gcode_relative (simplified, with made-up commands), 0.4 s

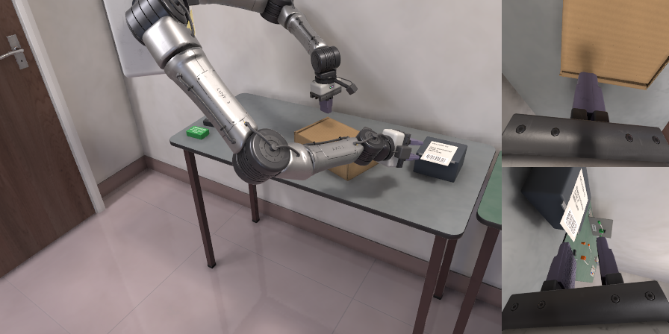R 667 -226 131, 90 29 -32, 25 27 93, 30. L 491 77 134, 3 2 -100, -85 -52 -4, 0. Camera 197 -1150 753, 1 83 -56, 99 -7 -9

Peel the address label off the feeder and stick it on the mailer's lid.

T1 G91 G1 X18.4 Y-7.2 Z-43.1 A0.4 B-1.2 C0.1 S26.0
T2 G91 G1 X0.0 Y0.0 Z0.0 A0.0 B0.0 C0.0 S0.2
